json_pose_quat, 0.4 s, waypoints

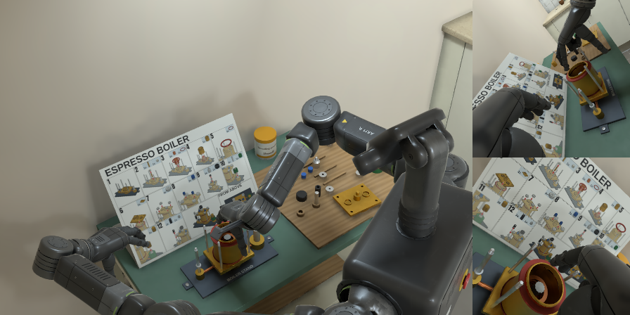R 459 -41 150, 9 -5 -100, 89 -45 10, 96, tips 15 -12 123, 24 106 124, 6 106 125, -10 40 66, -21 39 59. L 596 195 208, -4 -28 -96, 10 95 -28, 96, tips 15 12 123, 21 -106 124, 4 -106 125, -13 -107 122, -28 -104 102. Base. Camera -147 727 1281, 45 -60 -66, -83 -56 -6
{"right": {"position": [0.459, -0.041, 0.150], "rotation": [0.042, 0.851, 0.523, 0.025], "gripper": 0.096, "thumb": [0.015, -0.012, 0.123], "index": [0.024, 0.106, 0.124], "middle": [0.006, 0.106, 0.125], "ring": [-0.010, 0.040, 0.066], "little": [-0.021, 0.039, 0.059]}, "left": {"position": [0.596, 0.195, 0.208], "rotation": [0.012, -0.051, -0.988, 0.143], "gripper": 0.096, "thumb": [0.015, 0.012, 0.123], "index": [0.021, -0.106, 0.124], "middle": [0.004, -0.106, 0.125], "ring": [-0.013, -0.107, 0.122], "little": [-0.028, -0.104, 0.102]}, "base": [0.000, 0.000, 0.000]}

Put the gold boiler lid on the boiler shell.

{"right": {"position": [0.445, -0.075, 0.166], "rotation": [0.038, 0.853, 0.519, 0.022], "index": [0.024, 0.106, 0.125], "ring": [-0.010, 0.040, 0.065]}}
